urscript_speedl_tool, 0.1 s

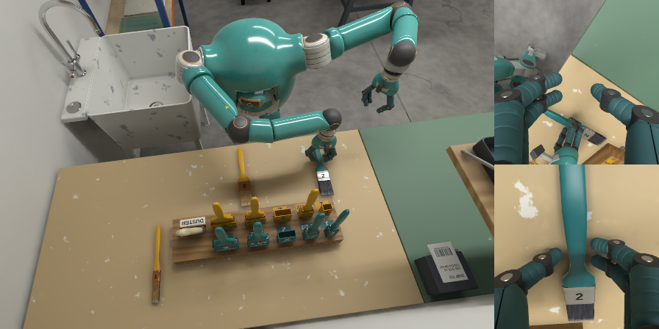R 243 988 556, 1 100 -6, 100 -1 8, 32, tips 0 -25 145, 12 24 146, -12 24 146. L 435 833 687, 0 100 1, 62 1 -78, 33, tips 0 26 145, 12 -25 147, -12 -25 147. Base. Camera 1010, -4 88 47, 100 5 0

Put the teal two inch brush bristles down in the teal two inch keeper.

speedl(in_tool([0.001, 0.000, 0.022, 0.00, 0.00, 0.00]), a=5) # right
rq_move(199) # right
set_thumb([0.000, 0.014, -0.001]) # right
set_index([0.000, -0.011, 0.000]) # right
set_middle([0.000, -0.014, -0.005]) # right
speedl(in_tool([0.000, 0.000, 0.000, 0.00, 0.00, 0.00]), a=5) # left
rq_move(188) # left
set_thumb([0.000, 0.000, 0.000]) # left
set_index([0.000, 0.000, 0.000]) # left
set_middle([0.000, 0.000, 0.000]) # left
set_base([0.000, 0.000, 0.00])
